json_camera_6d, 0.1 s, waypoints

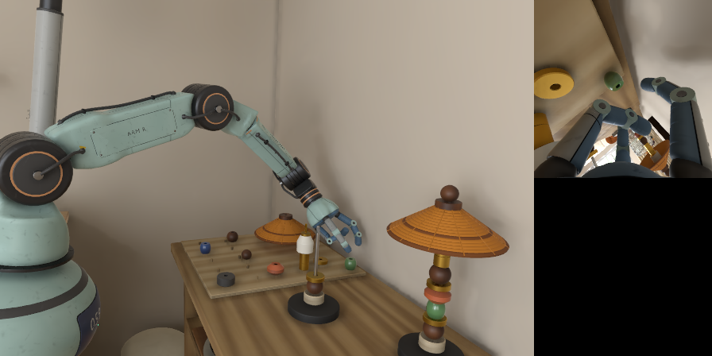R 214 187 1093, 55 79 -27, 61 -60 -52, 53, tips 0 28 102, 32 19 147, -33 19 147. Base. Camera 1265, 3 -98 -19
{"arm": {"position": [0.214, 0.187, 1.093], "rotation": [0.574, -0.122, 0.809, 0.608, -0.599, -0.521], "gripper": 0.053, "thumb": [0.000, 0.028, 0.102], "index": [0.032, 0.019, 0.147], "middle": [-0.033, 0.019, 0.147]}, "base": [0.000, 0.000, 0.000]}

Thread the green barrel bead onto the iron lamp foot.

{"arm": {"position": [0.211, 0.189, 1.095], "rotation": [0.577, -0.124, 0.807, 0.604, -0.600, -0.524], "gripper": 0.053, "thumb": [0.000, 0.028, 0.102], "index": [0.032, 0.019, 0.147], "middle": [-0.033, 0.019, 0.147]}, "base": [0.000, 0.000, 0.000]}
